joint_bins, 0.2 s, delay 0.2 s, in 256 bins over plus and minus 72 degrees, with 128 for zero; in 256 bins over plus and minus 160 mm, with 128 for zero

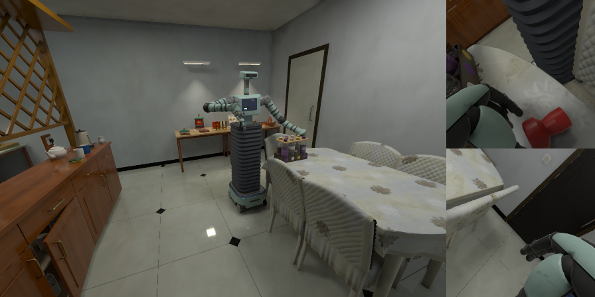R joints 48 74 -48 119 76 -82 83, 468 -275 383, 0 0 -100, 100 0 0, 81, tips 13 -10 103, 18 89 104, 3 90 105. L joints 14 33 3 48 86 -105 -74, 309 455 42, -20 22 -95, -5 97 24, 36, tips 12 -6 105, 13 -73 106, 5 -37 62. Torso joints 425. Base. Camera 1753 -873 675, -90 29 -31, 32 95 -4

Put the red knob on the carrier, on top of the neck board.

128 128 128 128 128 128 128 255 128 128 128 128 128 128 128 128 128 128 128 128 127 128 129 127 114 128 128 128 128 129 128 128 128 128 128 128 128 128
